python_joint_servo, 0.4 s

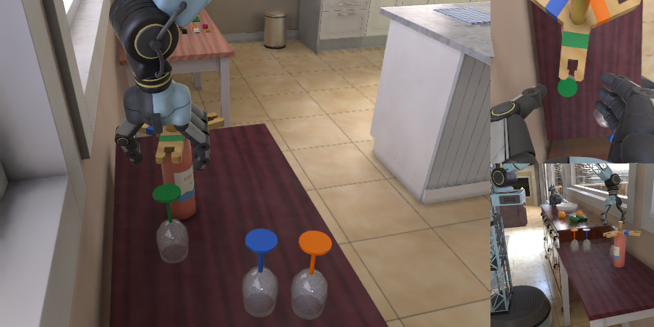R joints 29 56 23 85 130 -51 21, 795 -269 268, -3 -30 -95, -100 2 2, 96, tips 0 -61 175, 30 59 178, 0 59 178, -30 59 178. Torso joints 701. Camera 742 450 695, -12 -83 -54, -99 14 0
arm.servo_j([0.505, 0.971, 0.407, 1.484, 2.261, -0.881, 0.375])
arm.gripper.move(0.096)
arm.move_thumb(0.000, -0.061, 0.175)
arm.move_index(0.030, 0.059, 0.178)
arm.move_middle(0.000, 0.059, 0.178)
arm.move_ring(-0.030, 0.059, 0.178)
torso.move(0.701)

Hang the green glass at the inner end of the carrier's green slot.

arm.servo_j([0.255, 1.033, 0.253, 1.559, 1.951, -0.911, 0.775])
arm.gripper.move(0.097)
